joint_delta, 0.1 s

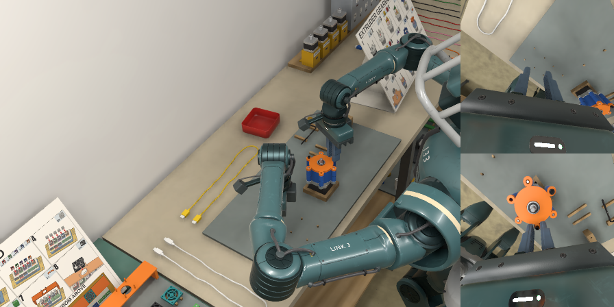R joints 95 19 -88 102 -85 93 -165, 406 -16 128, 0 0 -100, 92 -38 0, 14. L joints 116 65 -108 121 -78 89 -90, 376 265 144, 0 0 -100, 57 -82 0, 29. Torso joints 378. Base. Camera -209 940 1193, 54 -50 -68, -74 -66 -10

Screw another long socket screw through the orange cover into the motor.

R500500500500500500505486
